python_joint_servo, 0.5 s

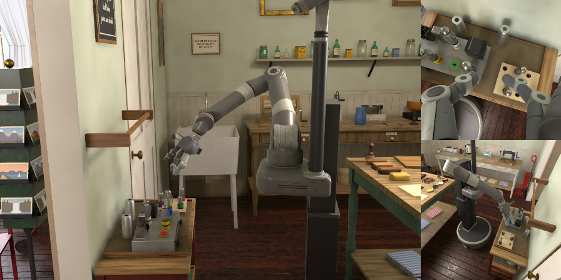R joints 86 52 79 128 -78 31 91, 574 -88 1013, 49 25 -83, 46 -89 1, 44, tips 0 -35 176, 30 125 157, 0 32 178, -30 125 157. Torso joints 811. Base. Camera 15 1673 1540, 21 -96 -20, -98 -21 -1
arm.servo_j([1.498, 0.916, 1.372, 2.238, -1.355, 0.542, 1.582])
arm.gripper.move(0.044)
arm.move_thumb(0.000, -0.035, 0.176)
arm.move_index(0.030, 0.125, 0.157)
arm.move_middle(0.000, 0.032, 0.178)
arm.move_ring(-0.030, 0.125, 0.157)
torso.move(0.811)
base.move(0.000, 0.000, 0.000)

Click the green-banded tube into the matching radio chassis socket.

arm.servo_j([1.448, 1.063, 1.298, 1.988, -1.259, 0.915, 0.921])
arm.move_thumb(0.000, -0.035, 0.175)
arm.move_index(0.030, 0.124, 0.157)
arm.move_middle(0.000, 0.032, 0.177)
arm.move_ring(-0.030, 0.124, 0.157)
